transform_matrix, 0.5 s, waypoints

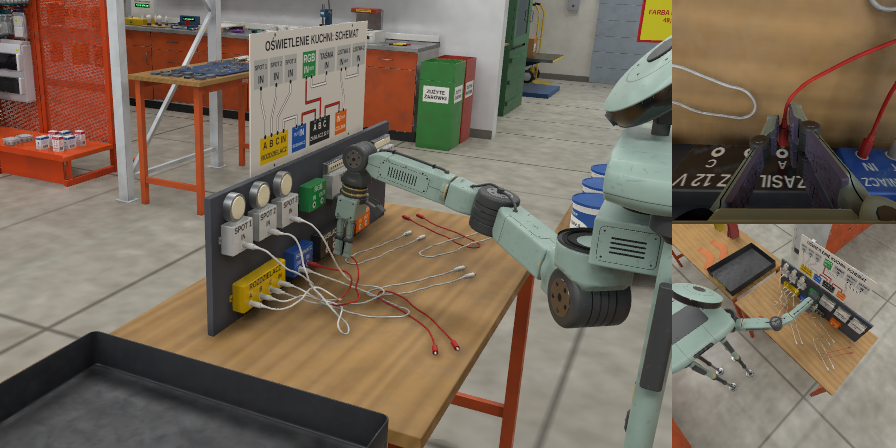R 851 -322 58, 13 1 -99, -4 100 0, 11. Base. Camera 118 1287 729, 40 -86 -32, -90 -44 3
matrix: -0.991 -0.039 0.130 0.851 -0.038 0.999 0.010 -0.322 -0.131 0.005 -0.991 0.058; gripper: 0.011
base: 0.000 0.000 0.000

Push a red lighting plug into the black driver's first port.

matrix: -0.986 -0.054 0.156 0.869 -0.052 0.998 0.017 -0.323 -0.157 0.008 -0.988 0.058; gripper: 0.000
